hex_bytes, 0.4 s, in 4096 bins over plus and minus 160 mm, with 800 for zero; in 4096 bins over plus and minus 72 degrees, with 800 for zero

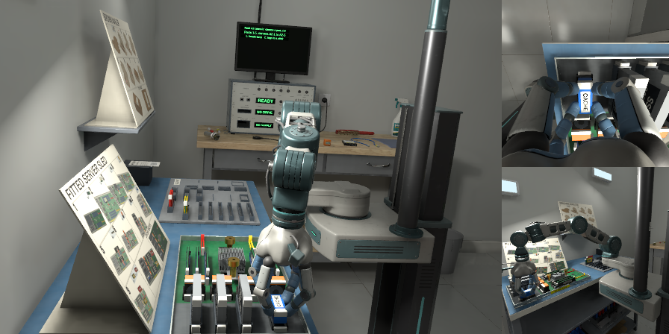R 81 440 787, -3 100 -1, -78 -2 63, 33, tips 0 -26 156, 25 0 157, 0 26 156, -26 0 157. Base. Camera 486, 1 22 97, 100 -7 0

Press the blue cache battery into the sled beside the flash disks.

7F57FC8A3800800800E3D800800800800800800800800800800800800800800800
